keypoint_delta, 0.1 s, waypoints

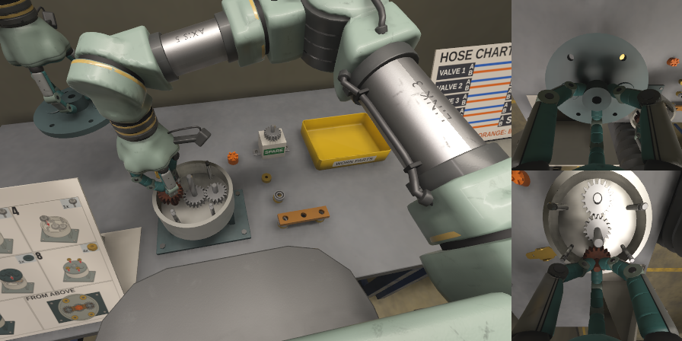R -174 406 278, 0 100 0, -33 0 -94, 5, tips 0 -11 146, 10 6 147, -8 5 146. L -371 315 426, 0 100 0, 76 0 65, 33, tips 0 25 145, 22 -12 146, -21 -12 146. Camera 575, 0 79 61, 100 0 0

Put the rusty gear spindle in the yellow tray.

R499466499505500509498500491t500520488i475484481m524486482 L501497499489501491510501511t502472485i464523471m529516481
